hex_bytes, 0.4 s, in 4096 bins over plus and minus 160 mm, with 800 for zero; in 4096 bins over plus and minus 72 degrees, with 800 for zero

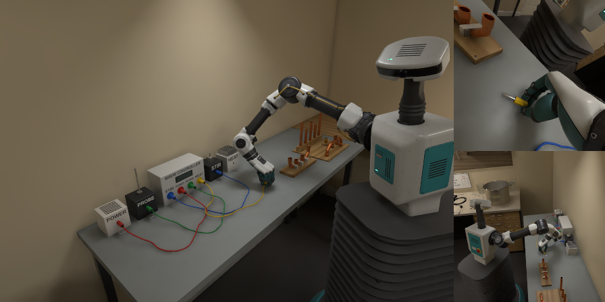R 152 644 1096, 4 100 4, 89 -1 -46, 7, tips 15 31 125, 25 55 126, 7 53 126, -10 40 61, -21 40 55. Base. Camera 661, -2 40 92, 100 4 0

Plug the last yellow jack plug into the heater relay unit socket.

8FF70162B9247FC5D1FFF8008008008008008008008008008018007E77F97FD7EC800800800
